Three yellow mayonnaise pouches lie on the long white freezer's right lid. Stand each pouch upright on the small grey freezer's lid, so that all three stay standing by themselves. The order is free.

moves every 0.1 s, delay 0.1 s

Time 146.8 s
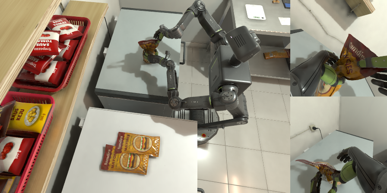C563 R512731487446584497493500600052t515513624i521580625m504580625r488581622l473583609e586693523 L503751482480516597598498520056t515486624i521416626m504414626r487413622l472413609e545758367

Lt500512500i500492500m500494500r500494500
Lt500507499i500495499m500496499r500495500l500497499
Lt501509499i500491499m500491499r500492500l500493497
L500499499t501508499i500493500m500493500
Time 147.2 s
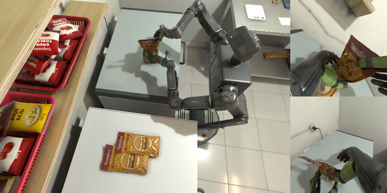C563 R512731487446584497493500600052t515513624i521580625m504580625r488581622l473583609e586693523 L503751482481516597598498520082t515503624i521406625m504406625r487406622l472407608e545758367

Li500496500m500496500r500496500
hold
Lt500504499i500496499m500494500r500494500l500495497
Li500496500
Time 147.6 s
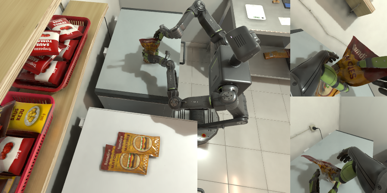C563 R512731487446584497493500600052t515513624i521580625m504580625r488581622l473583609e586693523 L503751482481516597598498520096t515511623i521400625m504401625r487400622l472400605e545758367

Li500496500m500495500l500496498
Li500499500
Lt501502499i500494497m500494497r500494497l500496497
Lt501505497i500492496r500494497l500496497
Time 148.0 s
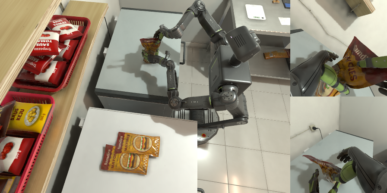C563 R512731487446584497493500600052t515513624i521580625m504580625r488581622l473583609e586693523 L503751482481516597598498520096t515516621i521396625m504395625r487394622l472397603e545758367

hold
Lt501502498i500493496l499496497
Lt503499500
Lt503498500
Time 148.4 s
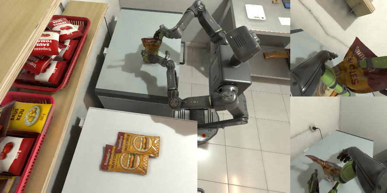C563 R512731487446584497493500600052t515513624i521580625m504580625r488581622l473583609e586693523 L503751482480516597598498520096t516522618i521391623m504389622r487389619l473396602e545758367

Lt503498500
Lt502498500
hold
Lt502498501
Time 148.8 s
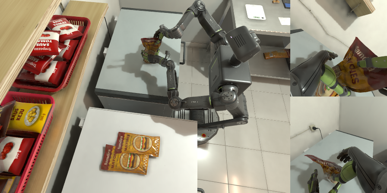C563 R512731487446584497493500600052t515513624i521580625m504580625r488581622l473583609e586693523 L503751482480516597598498520096t519519618i521391623m504389622r487389619l473396602e545758367

Lt500503498i500494496m500494496r500494496l500492494
Lt498505497i500494496
Lt497506497i500494496
Lt498504498i501495496
Lt501502499i501495496l499496497
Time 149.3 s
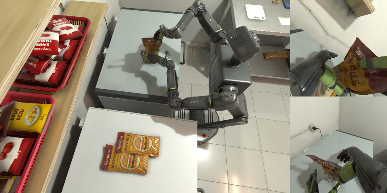C563 R512731487446584497493500600052t515513624i521580625m504580625r488581622l473583609e586693523 L503751482480516597598498520096t517524616i520389622m504383619r487383615l474391599e545758367

Lt500500501i501496496
Lt498502499i500492494m500494496r500494496l498492494
Lt498504497i500493495r500493495
Lt498504497
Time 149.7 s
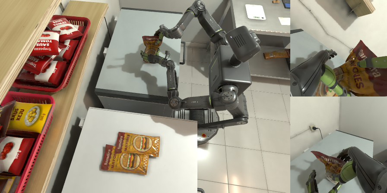C563 R512731487446584497493500600052t515513624i521580625m504580625r488581622l473583609e586693523 L503751482480516597598498520096t517526616i521382617m504382618r487381614l473388597e545758367

Ll499496496
Lt500504497i500494495m501493495r501494495l498492491
Lt500506495i500494494m501493494
hold
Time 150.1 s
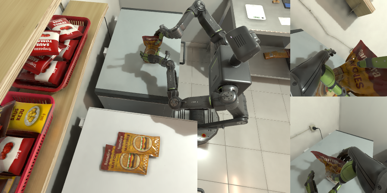C563 R512731487446584497493500600052t515513624i521580625m504580625r488581622l473583609e586693523 L503751482481516597598498520096t515530613i521376613m504376614r487375609l472383592e545758367

Lt500503496m500498498r500498498l499497496
Lt500502497i500498499m500499499l499497496
Lr500499499
hold
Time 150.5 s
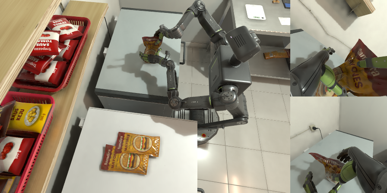C563 R512731487446584497493500600052t515513624i521580625m504580625r488581622l473583609e586693523 L503751482481516597598498520096t515536607i521371607m504370609r488370605l471379588e545758367

Ll499497496
Ll499497496
hold
Ll499497496
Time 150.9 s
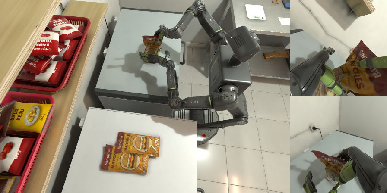C563 R512731487446584497493500600052t515513624i521580625m504580625r488581622l473583609e586693523 L503751482481516597598498520096t515536606i521370607m504370608r488369605l470378587e545758367

hold
hold
hold
hold
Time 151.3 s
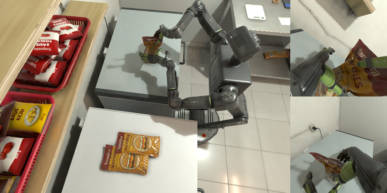C563 R512731487446584497493500600052t515513624i521580625m504580625r488581622l473583609e586693523 L503751482481516597598498520096t515536606i521370607m504370608r488369605l470377586e545758367

R500499499 L501499499
hold
hold
hold
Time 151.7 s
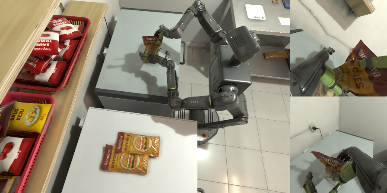C563 R512731487446584497493500600052t515513624i521580625m504580625r488581622l473583609e586693523 L503751482481516597598498520096t515536606i521370607m504370608r488369605l470377586e545758367

Rt500496500i500504500m500505500r500504500l500503500 L502499495499499500500
Rt500494500i500506500m500506500r500506500l500506500 L503498490498498500500
Rt500492500i500508500m500508500r500508500 L504497484496496500500
Rt500495500i500504500m500504500r500504500l500504500 L505496480494495499500e495493490
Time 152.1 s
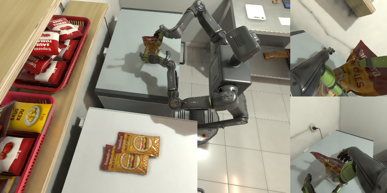C563 R512731487446584497493500600060t515510624i521585625m504585625r488585622l472588609e586693523 L504751480478518596597499522096t515536606i521370607m504370608r488369605l470377586e545758366

Rt500492500i500507500m500507500r500507500l500506498 L506494477493494499500e494490488
Rt500495500i500505500r500505500l500505498 L505493475492494499500e494490489
Rt500491500i500508500m500509500r500508500l500508497 L505492475492494499500e495491490
Rt500494500m500506500 L505491476492494500500e495491491
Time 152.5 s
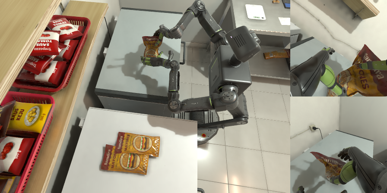C563 R512732487446584497493500600075t515502625i521592625m504592625r488593622l472593608e586693523 L505749469470529591595500531096t515536606i521370607m504370608r488369605l470377586e543755361

L505488477492494500500e495489493
L504488477492494499500e495488494
L503487479493494499500e495488496
L502488482494495499500e496490497
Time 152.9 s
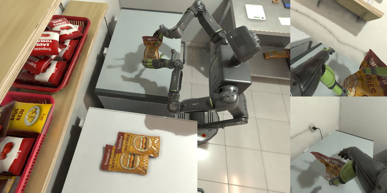C563 R512731487446584497493500600085t515496625i521596625m504597625r488597622l472598606e586693523 L507745459462540583592504540096t515536606i521370607m504370608r488369605l470377586e540750357

L502492489497497500500e498494499
hold
L501499499
L501499499500500500500
R501498499t500496500i500505500m500504500r500505500l500503498 L500498497
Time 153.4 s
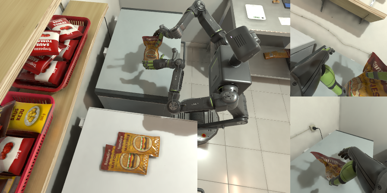C563 R512731487446584497493500600085t515496625i521596625m504597625r488597622l472598606e586693523 L507743456459544580590505543096t515536606i521370607m504370608r488369605l470377586e539748357

R502494499 L499497489499498499500
R503489499i500503500e503491497 L497496478497495499500
R504482499e506484496 L494496464496493498500
R505475499e507484496 L492495454495491497500
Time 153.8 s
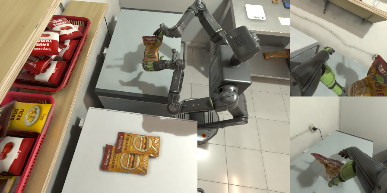C563 R512729488446584497494500600094t515492624i521601625m504601625r487602622l472601604e587691523 L506743449456547577588505547096t515536606i521370607m504370608r488369605l470377586e539747354

R506471499e510481495 L492495451494490497500
R506470500e511480495 L492497452494490497500e501492474
R506467501e511481495 L491498451494489496500e503492473
R504465500t500502500i500499500r500497500l500498501e511479492 L491499451494489496500e504493472
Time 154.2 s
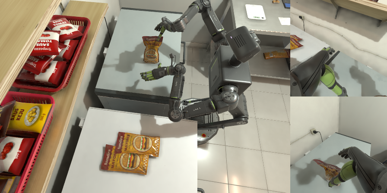C563 R514716488446584497493500600093t515492624i521601625m504601625r488602622l472601604e591683521 L501742427448555565580506560096t515536606i521370607m504370608r488369605l470377586e539744342

R494469493500498502500t500505501i500497501m500498500e503482488 L491500451494490497500e506494472
R483474485500495503500t500502500i500498500 L491501451494490497500e507494472
R474481479500494504500t500505501i500496500m500497500 L491502451494490497500e509496473
R469487476499494505500t500499500i500501500m500499500 L491503452493490497500e510496473
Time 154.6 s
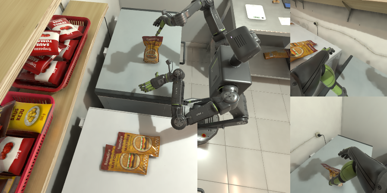C563 R509704484444582494489500599088t515496625i521598626m504599625r488599622l472599605e593676517 L496743405441563551570508571096t515536606i521370607m504370608r488369605l470377586e542742329

R467490475499493505500t500505500i500499500m500498500 L491504452493489497500e510494474
R468492475499493505500t500498499i500501500m500501500l500498501 L491505452494489496500e511495475
R468492475499493506500 L492506453494490497500e513496475
R468493475499493505500m500501500 L492506453494490497500e514496476
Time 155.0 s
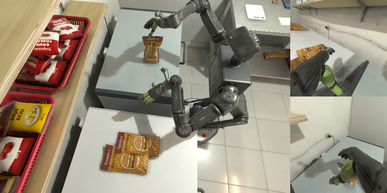C563 R494700473439578487479500598085t515498625i521597626m504598625r488599622l472598605e584674508 L492746383438570535559512580096t515536606i521370607m504370608r488369605l470377586e547740318

R467494476499493505500 L491507453494490497500e514496478
R468495477499494505500 L491508453494490497500e514497480
R474496481499495505500 L491510454494489497500e513498483
R482496486499496504500 L491510454494489497500e513497484
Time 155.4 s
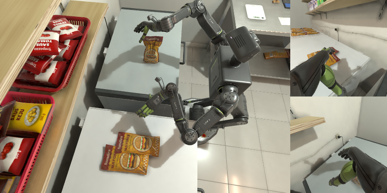C563 R479698462436574480469500595088t515496624i521598626m504599625r488599622l472597606e576676499 L487750362438576519547517587096t515536606i521370607m504370608r488369605l470377586e553738307

R492498494 L492510455493490497500e512496486
L492511455493490497500
L492512456494490497500
L492514456494490497500
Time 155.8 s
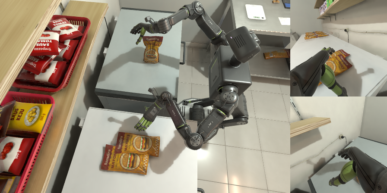C563 R476697459435572477467500594088t515496624i521598626m504599625r488599622l472597606e573676496 L483755341440580501534524591096t515536606i521370607m504370608r488369605l470377586e559737300

L491515456494489497500
R501499501 L491516457494489497500
L492517462494491497500e503499497
L494517467494492498500
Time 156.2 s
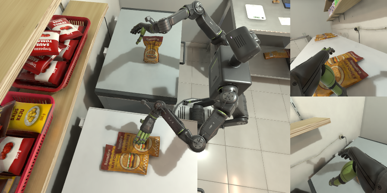C563 R476697459435572477467500594088t515496624i521598626m504599625r488599622l472597606e573676496 L478763321445582485521530593096t515536606i521370607m504370608r488369605l470377586e563738297

L496515476495493499500
L498514485497495499500
L500507493498497499500
L501501499
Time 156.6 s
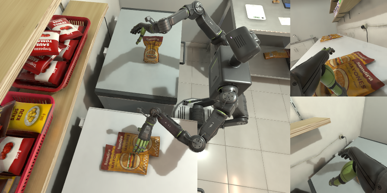C563 R476697459435572477467500594088t515496624i521598626m504599625r488599622l472597606e573676496 L476770310449582476513535593096t515536606i521370607m504370608r488369605l470377586e563739297

L501498501500500500500
hold
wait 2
R501499502 L501499502
R501499503 L501498503
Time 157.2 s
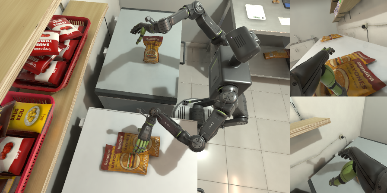C563 R476697459435572477467500594088t515496624i521598626m504599625r488599622l472597606e573676496 L476771310449583475513536593096t515536606i521370607m504370608r488369605l470377586e563739297

hold
hold
R502499501
hold
L501508501
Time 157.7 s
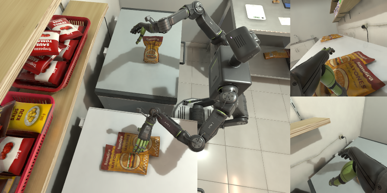C563 R476697459435572477467500594088t515496624i521598626m504599625r488599622l472597606e573676496 L476770311449583475513536593096t515536606i521370607m504370608r488369605l470377586e563739297

L501526501
L501534500
L501527499
L501516496
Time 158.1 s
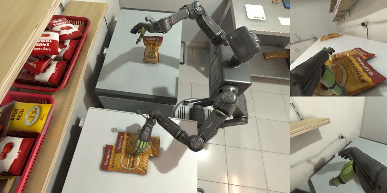C563 R476697460435572477467500594088t515496624i521598626m504599625r488599622l472597606e573676496 L476780311449583475513536593096t515536606i521370607m504370608r488369605l470377586e563743298

L501509493501500500500
L500505492503500500500
L500503492504500500500
L500502493505500500500
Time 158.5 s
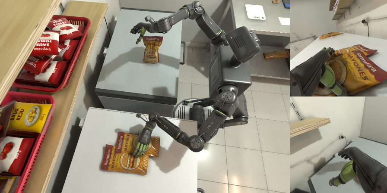C563 R476697459435572477467500594088t515496624i521598626m504599625r488599622l472597606e573676496 L476786308449583477513533593096t515537606i521370607m504370608r488369605l470377586e564744298

L501502495506500499500e503496496
L501503497506500499500e501495497
L501503497505500499500r499500500
Lt499499501
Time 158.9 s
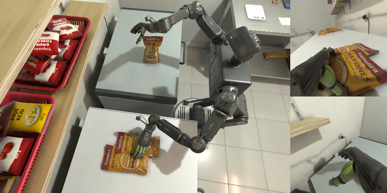C563 R476697460435572477467500594088t515496624i521598626m504599625r488599622l472597606e573676496 L475787307450585484513525596096t515537606i521370607m504370608r488369604l470377586e566743296

L501501498502500500500
Li500505504m499505504r498506505l502505506
Li500513510m499512510r499513511l502512511
Ll501512511
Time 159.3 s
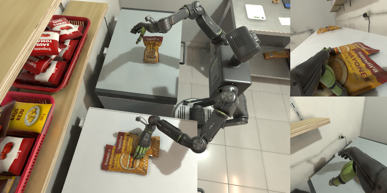C563 R476697460435572477467500594088t515496624i521598626m504599625r488599622l472597606e573676496 L475788306451586486513523596096t515536606i521371608m505370609r489369604l470378587e566743296

Li500512509m500513509r499513510l500512510
Li500511508m500515509r499515509l499512508
Lt499500500i500512507m500515508r499515509l500514508
Li500515506m500504501r499516508l500511506
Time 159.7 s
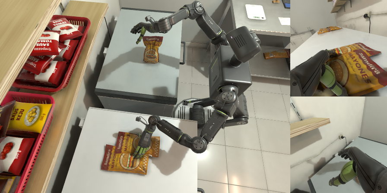C563 R476697460435572477467500594088t515496624i521598626m504599625r488599622l472597606e573677496 L476787306451586485512524596096t516536606i521385620m504380619r489378613l472393600e566742296

Lt499500500i500517504m500500498r499503501
L499506503t499497502i500508502m500505501r499505502l499497498
Lt499489508i500508502m500510503r499507502
Lt499479513i499516504m500514504r499507503
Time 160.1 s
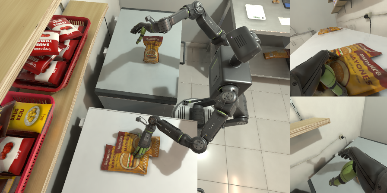C563 R476697460435572477467500594088t515496624i521598626m504599625r488599622l472597606e573677496 L476786305451585484512525596096t516537606i521395624m504383620r489381616l473397603e566742296

Lt500475515i499520505m500515504r499508503l499499499
Lt500475511m500515504
R500499499 L499507503t500471508i500524502m500520504
L499508503504502499500t500473508m500519504l499498499
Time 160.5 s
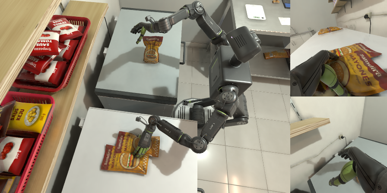C563 R476697460435572477467500594088t515496624i521598626m504599625r488599622l472597606e573677496 L476786305450585484512525596096t516522617i521399626m504388622r489384616l473396602e566742296

L500509503505502499500t500473506i500523501m500519503
L499509503505502499500t501474505i500523500m500519502
L499510503505502498500t501474504i500523500m500520502
L499510503505501498500t501476503i500524500
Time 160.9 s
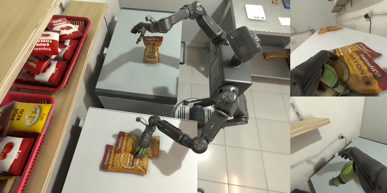C563 R476697460435572477467500594088t515496624i521598626m504599625r488599622l472597606e573677496 L476786305450585486512523597096t516512622i521402626m504392624r489385617l473396602e567742295

L499510503506502499500t500476503m500520502
L499510503506502499500m500520501
Lt500477502i500523500
L499510503506502498500
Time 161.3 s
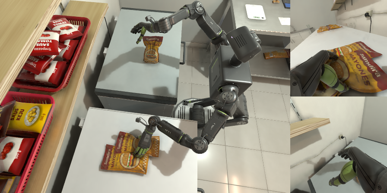C563 R476697460435572477467500594088t515496624i521598626m504599625r488599622l472597606e573677496 L476786305450586488512520597095t516509623i521404625m504393624r489386617l473397602e567742295

Lt500477502
L499510503506502499500t500469502i500530498m500527500
L499509503
Lt501468503i500531498m499528500
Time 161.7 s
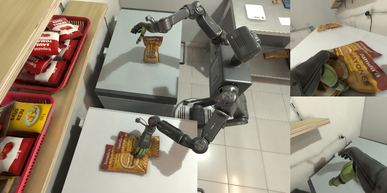C563 R476697460435572477467500594088t515496624i521598626m504599625r488599622l472597606e573677496 L476786305451586490511518598091t516506623i521406625m505394624r490387617l473397602e567742295

L499509504t501468503r498502501
L499508504r498502501
L499508503
L499508503
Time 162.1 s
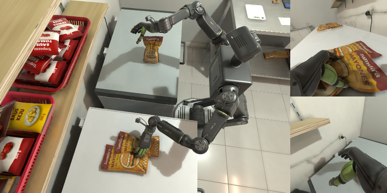C563 R476697460435572477467500594088t515496624i521598626m504599625r488599622l472597606e573677496 L476785305451586490511517598081t516502626i521416625m504396624r489388618l473397602e567741295

hold
hold
L499508503
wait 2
L499508504
hold
R500500500
hold
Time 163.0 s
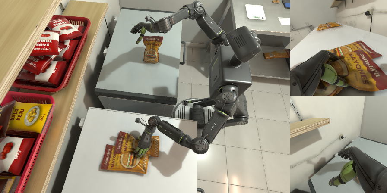C563 R476697460435572477467500594088t515496624i521598626m504599625r488599622l472597606e573677496 L476785305451587491512517598078t517500626i521419625m504396624r489388618l473397603e567741294

hold
L499508503
L499506503
L499503503
L499499504
L499495504503502499500i500518497
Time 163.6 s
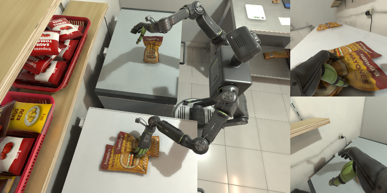C563 R476697460435572477467500594088t515496624i521598626m504599625r488599622l472597606e573677496 L476784305451587491512516598077t517500626i521419625m504396624r489388618l473398603e567741294

L499490504m500526499r499502501
L500484505
L501477505503503503500r499501501
L502472505504505506500t500474500m501524499
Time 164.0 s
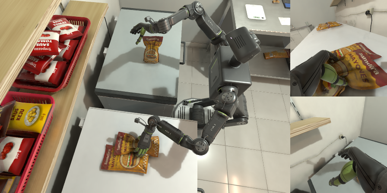C563 R475697459435572478467499594088t515496624i521598626m504599625r488599622l472597606e573677496 L476781304452588493512515598069t516496627i520424625m503401625r488390619l472394601e567740294

L504466502505506509500t500474499i500516497m501517498r500502501
L507461499506507512500t500474498i501517497m500509499r500502501
L511456498506507513500t500474498i501517497m500508499r500502501
R502499500 L515457498506507513500t500475497i501516497m500508499r500502501
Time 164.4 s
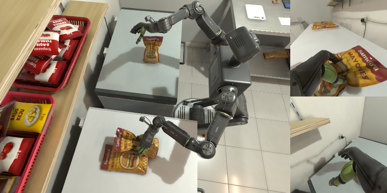C563 R476697460435572477467500594088t515496624i521598626m504599625r488599622l472597606e573676496 L477769306441581504519509598050t516490627i520427625m504421625r488392620l472394601e574736288

L517459498506507513500i501516496m500508498r500508502
L519462498506507512500t501476496m500508498
L518464498505507512500i501515496m500508498
L518469498504506511500m500508498r500504501
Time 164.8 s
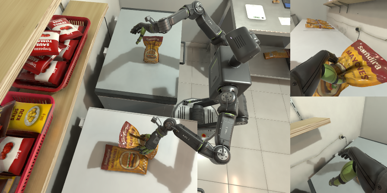C563 R476697459435572477467500594088t515496624i521598626m504599625r488599622l472597606e573676496 L484754305429568517527504596045t514487627i520431624m504423625r488400622l472394601e588728281

L514477499503504507500t503476496i500515497m500509498r500503500
L507487500
R501499501 Lt505476496m499509498r500502500
Lt505476495i501515496m499510498r500502500
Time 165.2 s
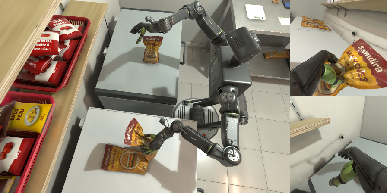C563 R476697459435572477467500594088t515496624i521598626m504599625r488599622l472597606e573677496 L488748304425562522531503595042t511486626i520433625m505424625r488403622l472394601e597721278

Lr500503500
Lt506474494i501517495m500512497
L502494506500501501500t506469492i500523494m500517496r500502500
L500493514501503501500m500517496r500503500
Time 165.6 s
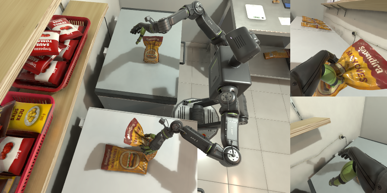C563 R475697459435572477467500594088t515496624i521598626m504599625r488599622l472597606e573677496 L488748304425562523531503595038t511484625i520435624m504427625r488406622l472394601e597721278

L498493525502504502500t506470491i500522494m500517496
L496492533503505503500t506474493
L494491541504507503500t506480495i499515496m500512497
L493491547504508504500t505486497i499511497m500510498l500499500e477512508
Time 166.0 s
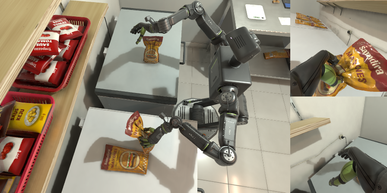C563 R475697459435572477467500594088t515496624i521598626m504599625r488599622l472597606e573677496 L486746316424558530538501593027t510482624i522444625m504435625r488408622l472394601e593724279

L492491549504508504500t505489498i499508498m500509498r500500499e474511510
L492492551504509504500t505490499i500508498m500508498r500499499e473513512
L492492551505509504500t505489500i500508498l500502501e472514515
L493493550505509504500t505487500i500508498r500501500e473513516
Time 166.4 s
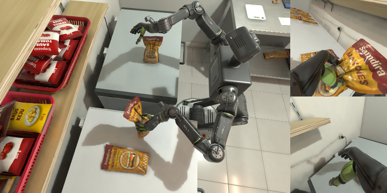C563 R475697459435572477467500594088t515496624i521598626m504599625r488599622l472597606e573676496 L482744338426552543549498587040t510493624i521440627m504434627r488408621l471393601e582730283

L492493549504509504500t506481499i500511497m500509497e472513519
L492494550504509504500t506472497i500515495m500511496r500503500l500499499e472514521
L492493550505509504500t507462494i499519493m500513495r500504500e473512522
L492494550505509504500t507462494i499519493m500514495e474512524
